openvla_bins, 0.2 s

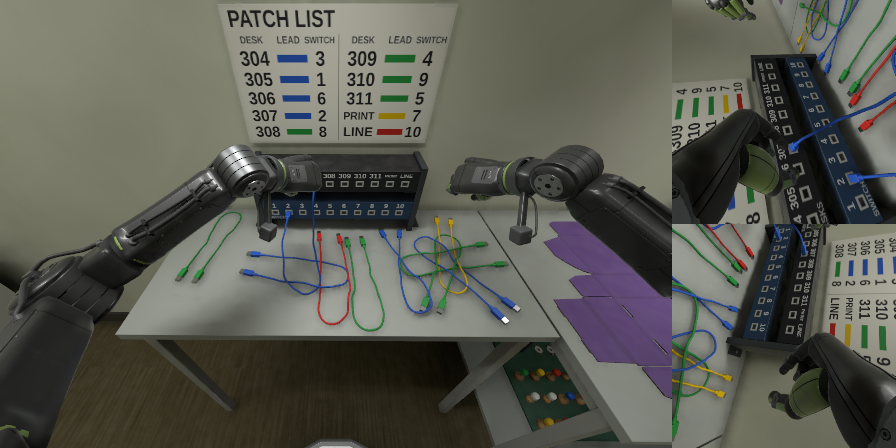R 303 -70 588, 33 11 94, -88 -31 35, 15, tips 15 25 125, 15 67 126, 6 43 74, -10 40 66, -22 39 60. L -83 -86 604, -20 0 98, -96 19 -20, 16, tips 15 -25 124, 15 -68 125, 6 -43 74, -10 -40 66, -22 -40 59. Base. Head 0 42. Camera 1350, 0 -75 -67

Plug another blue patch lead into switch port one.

128 128 128 128 128 128 40 128 128 128 128 128 128 128 128 128 128 128 128 128 128 128 117 130 126 126 108 108 40 128 128 128 128 128 128 128 128 128 128 128 128 129 129 129 128 128 128 128 128
